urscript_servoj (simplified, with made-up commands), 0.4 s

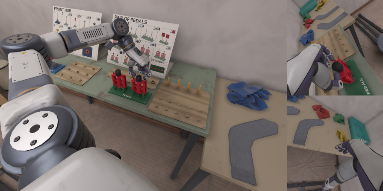R joints 62 101 -41 120 -89 71 -156, 425 -440 254, 0 0 -100, 100 0 0, 96, tips 15 -12 123, 21 106 124, 4 106 125, -13 107 122, -28 104 102. L joints 94 87 -97 89 127 -76 -66, 443 458 116, -9 -5 -99, -41 91 -1, 21, tips 17 -22 106, 17 -72 108, 7 -43 74, -10 -40 65, -22 -39 58. Torso joints 677. Base. Head 47 46. Camera 105 60 534, 47 51 -72, 74 -68 0
right: servoj([1.0799, 1.7598, -0.7169, 2.0986, -1.5581, 1.2476, -2.7201])
right: rq_move(0)
right: set_thumb([0.015, -0.012, 0.123])
right: set_index([0.021, 0.106, 0.124])
right: set_middle([0.004, 0.106, 0.125])
right: set_ring([-0.013, 0.107, 0.122])
right: set_little([-0.028, 0.104, 0.102])
left: servoj([1.6454, 1.5109, -1.6902, 1.5594, 2.2114, -1.3284, -1.1593])
left: rq_move(200)
left: set_thumb([0.017, -0.022, 0.106])
left: set_index([0.017, -0.072, 0.108])
left: set_middle([0.007, -0.043, 0.074])
left: set_ring([-0.010, -0.040, 0.065])
left: set_little([-0.022, -0.039, 0.058])
set_torso([0.677])
set_base([0.000, 0.000, 0.0000])
set_head([0.8277, 0.8000])

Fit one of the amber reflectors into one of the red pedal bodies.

right: servoj([1.0796, 1.7585, -0.7165, 2.0984, -1.5591, 1.2484, -2.7194])
left: servoj([1.6775, 1.5212, -1.6346, 1.6128, 2.1279, -1.2328, -0.8791])
left: rq_move(232)
left: set_thumb([0.018, -0.031, 0.104])
left: set_index([0.018, -0.062, 0.105])
left: set_middle([0.007, -0.043, 0.073])
left: set_little([-0.022, -0.039, 0.059])
set_base([0.000, 0.000, 0.0001])
